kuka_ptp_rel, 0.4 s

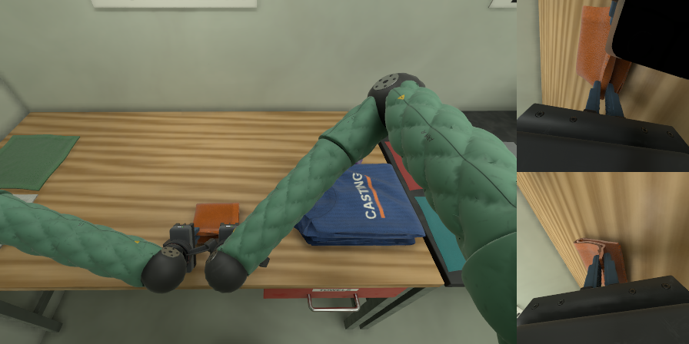R joints 82 9 -128 130 19 -98 46, 488 81 840, 74 7 -67, -67 2 -74, 7. L joints 72 53 -125 143 -7 -84 23, 486 182 839, 74 -6 -67, -68 -3 -74, 10. Torso joints 741. Base. Head 0 48. Camera 141 4 1498, 66 0 -75, 0 -100 0

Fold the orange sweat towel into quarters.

R: PTP_REL {A1 0.05, A2 0.20, A3 0.28, A4 0.12, A5 0.48, A6 0.43, A7 -0.23}
R: GRIP(16.1)
L: PTP_REL {A1 0.00, A2 0.00, A3 0.05, A4 0.03, A5 0.04, A6 0.08, A7 0.01}
L: GRIP(20.4)
